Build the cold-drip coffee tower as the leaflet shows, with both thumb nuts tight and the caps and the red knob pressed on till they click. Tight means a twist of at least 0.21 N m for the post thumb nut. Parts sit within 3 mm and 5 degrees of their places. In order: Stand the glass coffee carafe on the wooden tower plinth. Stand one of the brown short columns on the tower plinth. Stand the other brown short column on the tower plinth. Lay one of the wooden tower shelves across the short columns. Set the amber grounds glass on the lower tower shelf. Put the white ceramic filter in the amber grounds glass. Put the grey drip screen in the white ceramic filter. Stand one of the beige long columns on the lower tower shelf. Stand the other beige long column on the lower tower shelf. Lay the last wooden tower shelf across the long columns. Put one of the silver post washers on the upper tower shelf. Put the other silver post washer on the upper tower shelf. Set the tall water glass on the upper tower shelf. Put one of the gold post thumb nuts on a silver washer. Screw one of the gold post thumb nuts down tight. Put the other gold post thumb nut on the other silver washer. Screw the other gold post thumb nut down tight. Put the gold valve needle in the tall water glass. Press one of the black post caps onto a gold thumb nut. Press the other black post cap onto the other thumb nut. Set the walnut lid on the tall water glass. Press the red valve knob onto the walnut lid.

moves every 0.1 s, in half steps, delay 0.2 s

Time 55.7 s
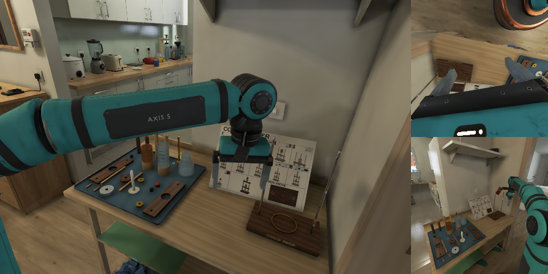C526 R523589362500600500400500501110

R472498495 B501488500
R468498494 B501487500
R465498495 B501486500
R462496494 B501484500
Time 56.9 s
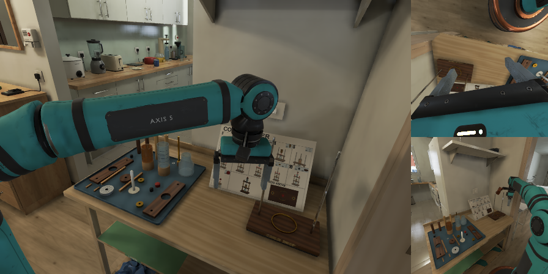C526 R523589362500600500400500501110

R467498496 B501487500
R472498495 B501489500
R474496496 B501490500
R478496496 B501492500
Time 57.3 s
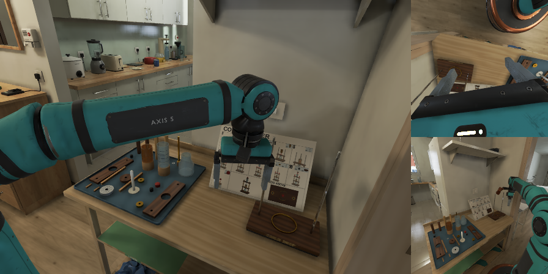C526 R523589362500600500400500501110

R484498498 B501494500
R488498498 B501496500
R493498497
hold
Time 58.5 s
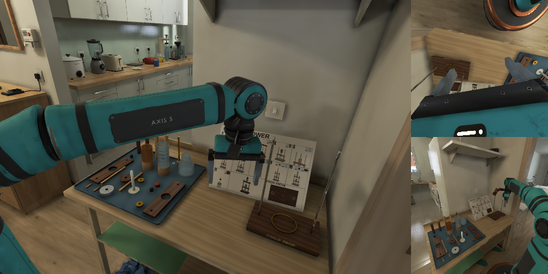C526 R519593374500600499400500501110

R456544614502500501495
R456544614
R456544614502500501490
R455544616
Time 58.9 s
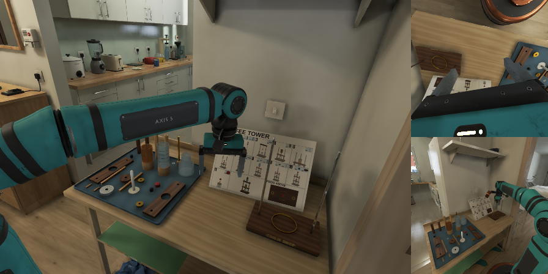C526 R512602394500600499400500501105

R455544616502500501491
R456544614
R458544614503500499491
R458544614
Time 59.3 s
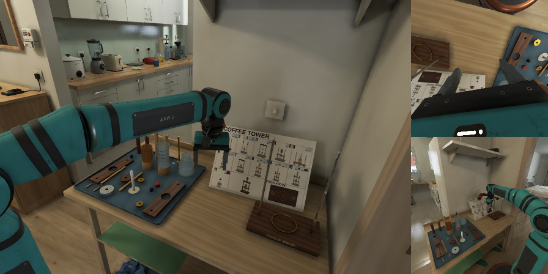C526 R505610415500600499400500501087

R457544616502498501491
R455544616
R456544614
R456544614
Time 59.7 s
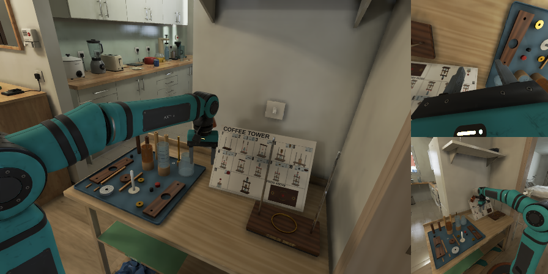C526 R497618435500600499400500501069

R458544614
R458544614
R458544614503500499497
R458544614
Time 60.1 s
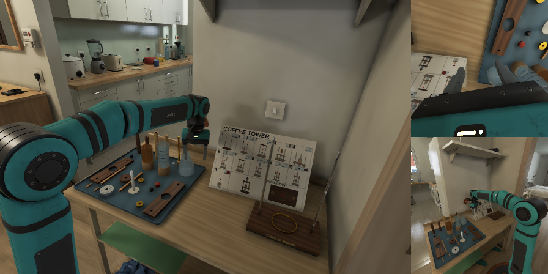C526 R490626456500600499400500500069

R458544613
R463542600
R469536585
R478526562
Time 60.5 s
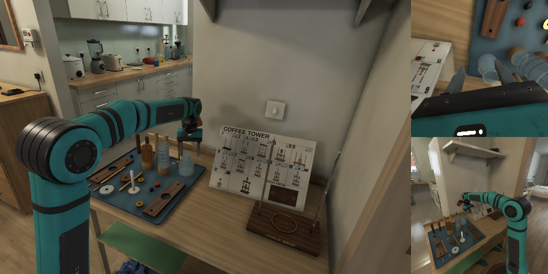C526 R483635475500600499400500500066

R486516542
R491508522
R495500507502500501500
R497498501
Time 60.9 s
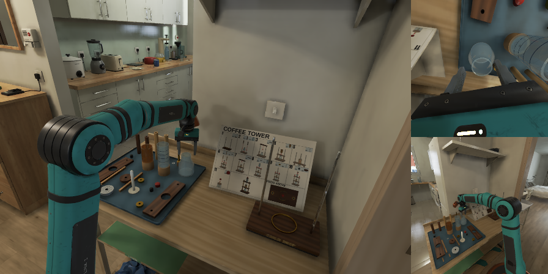C526 R481639484500600500400500501066

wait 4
R499496497
R498494495
hold
hold
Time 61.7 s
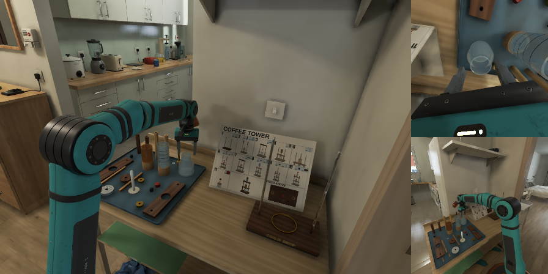C526 R481639485500600500400500501066

hold
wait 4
R497504501
R496514505
R495528507
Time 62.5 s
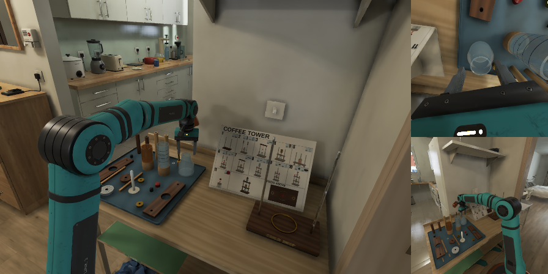C526 R480639484500600500400500501066

R497536507
R497534503
R497526501
R498514499
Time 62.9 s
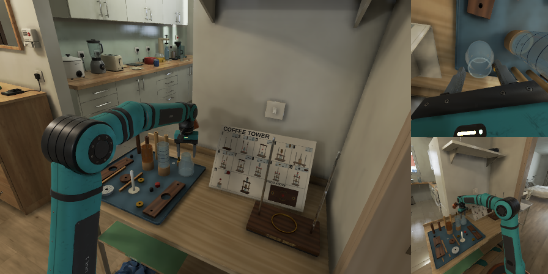C526 R480645486500600500400500501066

hold
hold
hold
R499496497500500500473
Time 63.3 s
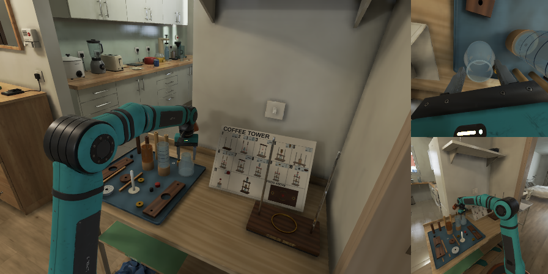C526 R480647486500600500400500501066

hold
hold
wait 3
R497482497
R500464496
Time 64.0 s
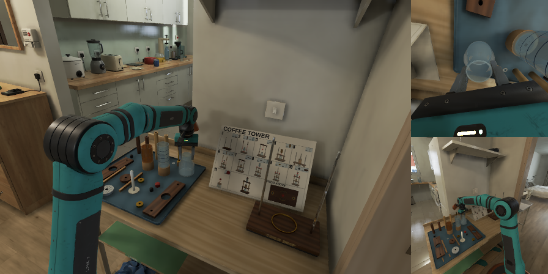C526 R480647486500600500400500501050

R510438485
R526424472499500502500
R546416449
R562420434
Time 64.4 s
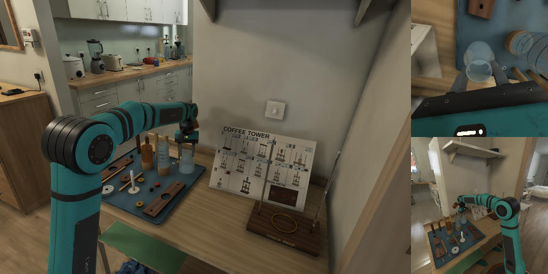C526 R482639484500600500400500500050

R575424424497500501500
R582430422
R586436422497500503500
R592440424
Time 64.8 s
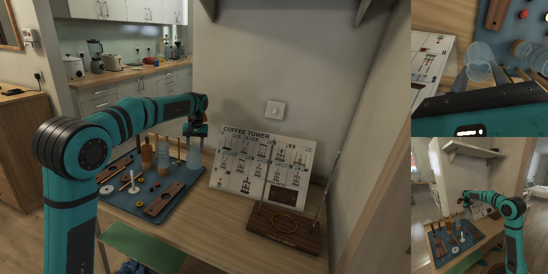C526 R494626472498600499400498500050

R595444426497498501500
R599450427497498501500
R602456430496500500500
R606460432
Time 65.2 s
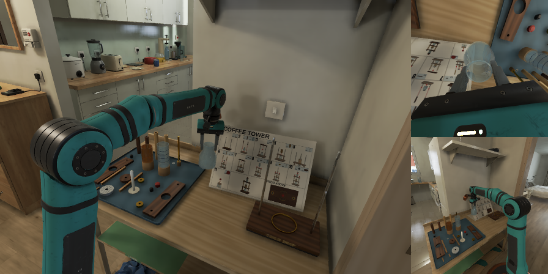C526 R510616459496600498400496500050

R610464433496500500500
R612466434
R612466434497500501500
R611468436
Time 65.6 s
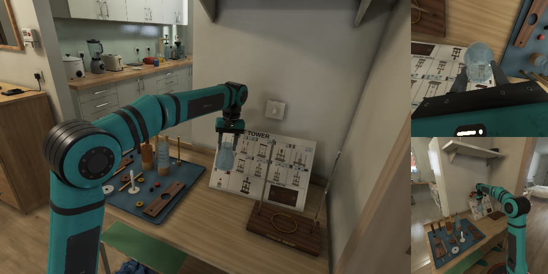C526 R530610447495600496400495500050

R612472434497502501500
R612478434
R610488431
R609500429498500499500
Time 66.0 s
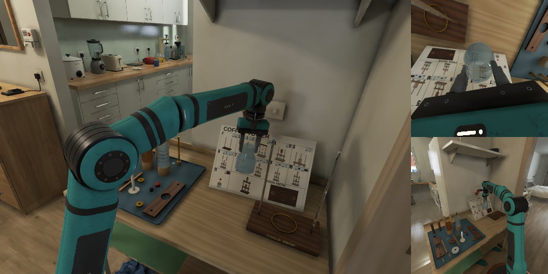C526 R549606436494600495400494501050

R604518427499500497500
R597534422501500496500
R581550418
R567562410504500495500
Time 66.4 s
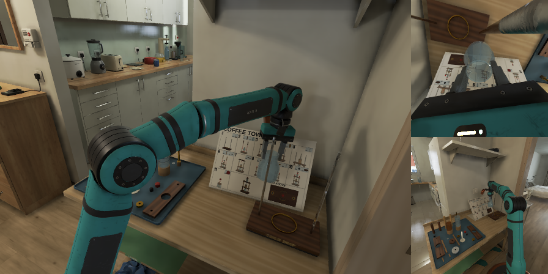C526 R568608423495600495400495501050

R546572409505502493500
R529576408505502491500
R513578423505500493500
R504574441504500495500
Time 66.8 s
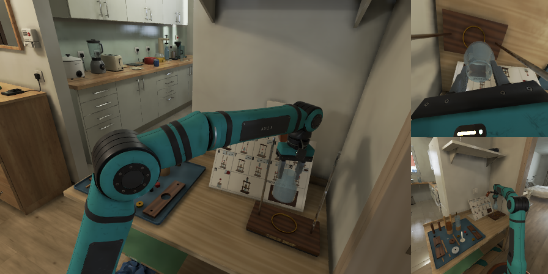C526 R578620408498600498400498502050

R500560468
R498542484
R498522495
hold
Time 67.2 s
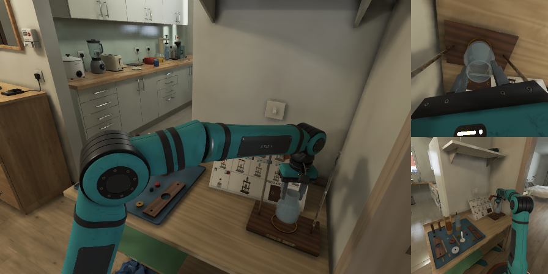C526 R579632400500600500400500502050

hold
R498496499
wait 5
R498500499
R497504501
R499508504
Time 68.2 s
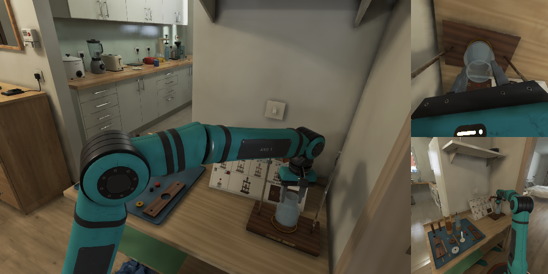C526 R579634400500600500400500502050

R499508504
hold
R498500499
hold
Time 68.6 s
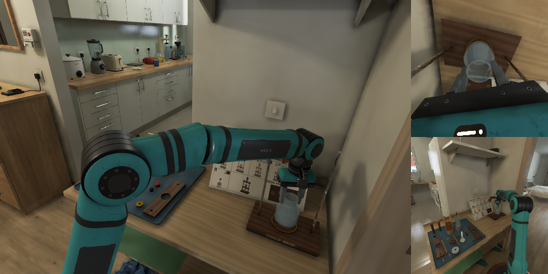C526 R579636401500600500400500502050

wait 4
R498498499
R496504499
R496508499
R497510497
R499508497
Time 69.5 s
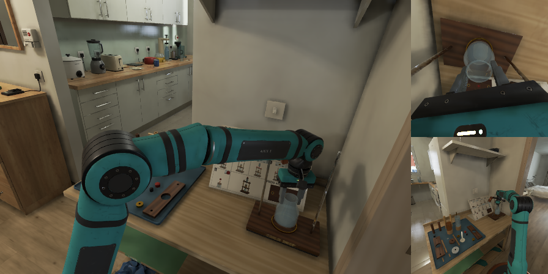C526 R579637401500600500400500502050

R499510497
R498510499
R498510499
R498508499
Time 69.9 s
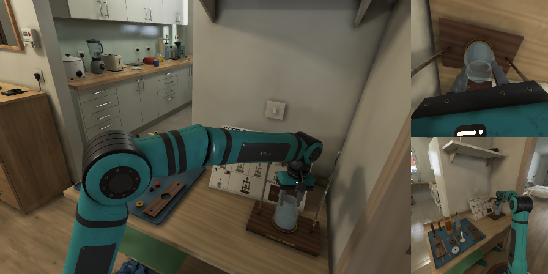C526 R579639401500600500400500502050

R499508497
R499510497
R499510497
R498514499
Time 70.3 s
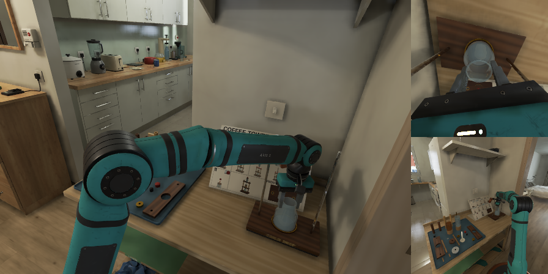C526 R579641401500600500400500502050

R499496497
hold
hold
hold
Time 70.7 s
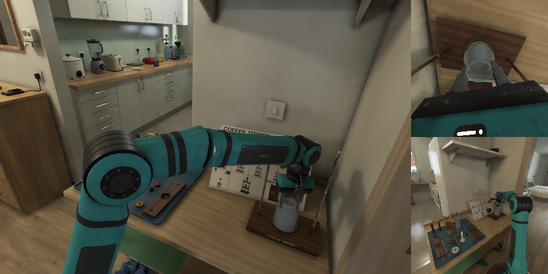C526 R579641401500600500400500502050

hold
R498496499
hold
R498494499
R498492499
R500492500
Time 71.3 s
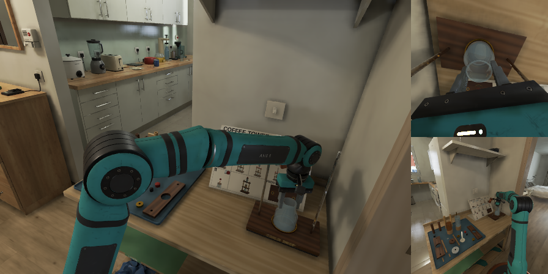C526 R579641401500600500400500502050

hold
hold
R498498499
R498502499
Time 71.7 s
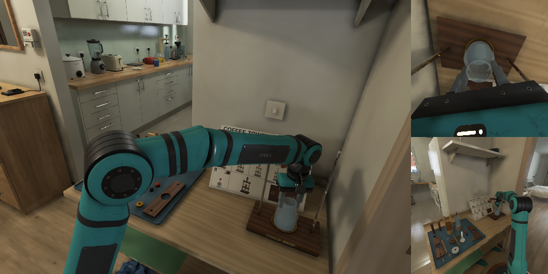C526 R579641401500600500400500502050

R498508499
R498510499
R498514499
R498496499
hold
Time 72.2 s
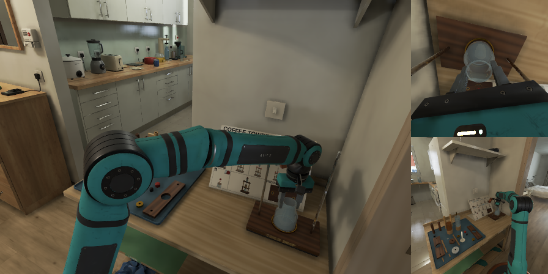C526 R579641401500600500400500502050

hold
hold
hold
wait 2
R499494497
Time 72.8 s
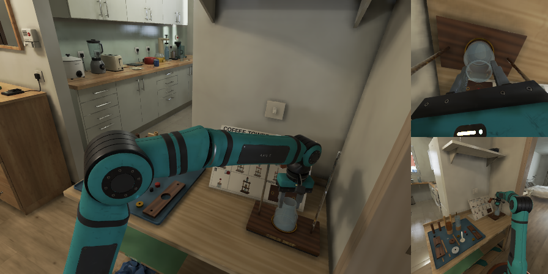C526 R579641401500600500400500502050

R500492496500498500500
R500492494
R499494491
hold
R500498496
R499500497
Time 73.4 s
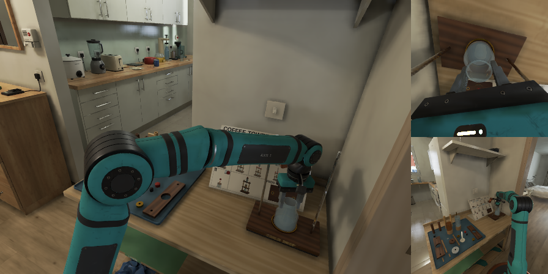C526 R579641401500600500400500501050

R498504499
R499506497
R499508497
R499512497
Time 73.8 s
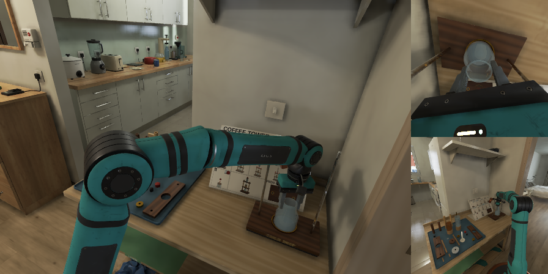C526 R579641401500600500400500501050

R499496497
hold
hold
hold
hold
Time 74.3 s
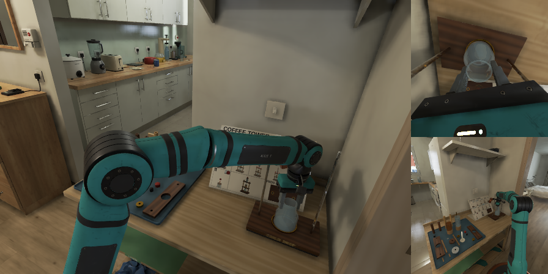C526 R579641400500600500400500501050

hold
R499496497500500500500
R499494497
R496492499
R492492499
R489494500
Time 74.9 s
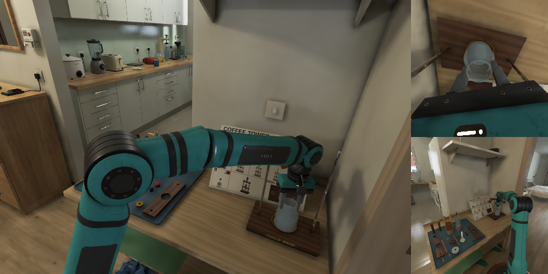C526 R579641400499600500400499501050

R491496501500502500500
hold
R498500499
R498504499
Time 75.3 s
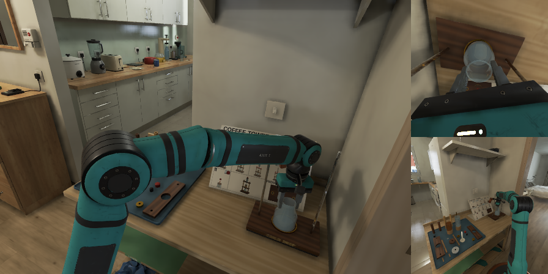C526 R578641401499600500400499502050

R498506499
R496508499
R498496499500500500500
hold
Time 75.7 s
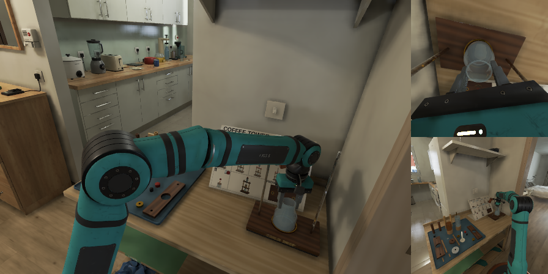C526 R578641401500600500400500502050

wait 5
R497494497
hold
R501492498
R504494501
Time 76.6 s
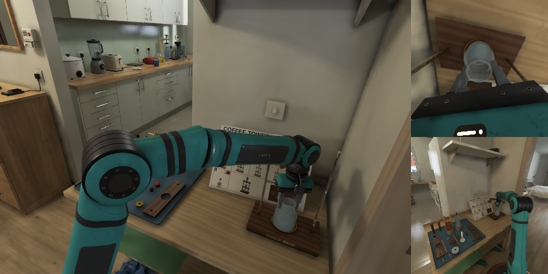C526 R578641401500600500400500502050

R510494502
hold
hold
R498500499
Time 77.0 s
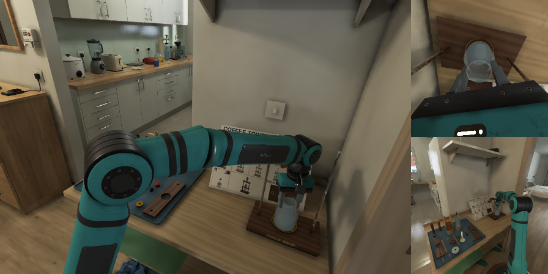C526 R579641401500600500400500502050

R498506499
R498510499
R500512500
R500496500
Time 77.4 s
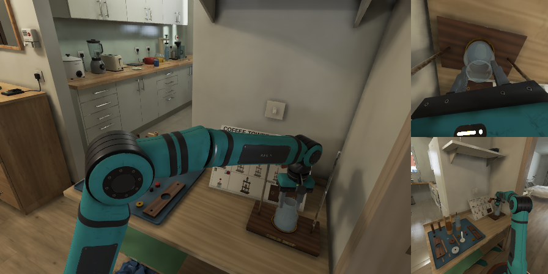C526 R579641401500600500400500502050

hold
hold
hold
hold
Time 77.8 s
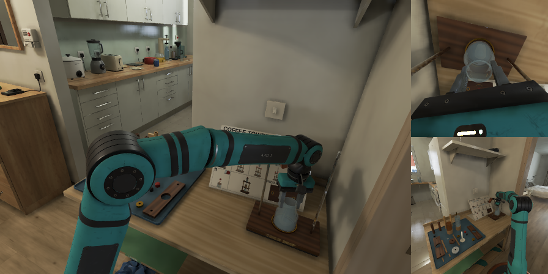C526 R579641401499600499400499502050

hold
R501496498
R501494498503498499500
hold
R495492496
R492494493
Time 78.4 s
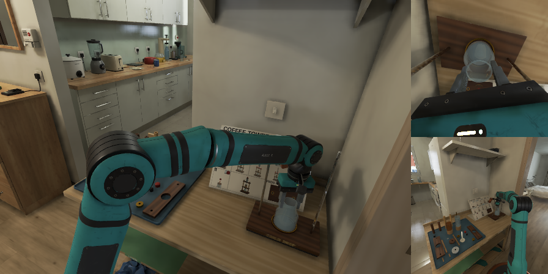C526 R580641401499600500400499501050

R489494489501500496500
hold
hold
R499500497
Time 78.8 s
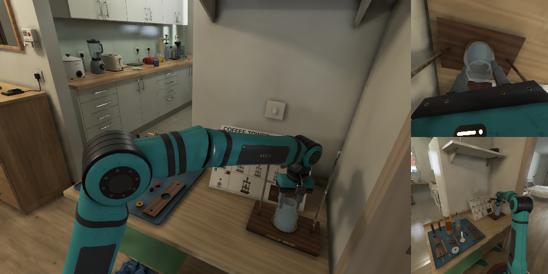C526 R578641400500600501400500501050

R499504497
R499508497
R499512497
R499496497
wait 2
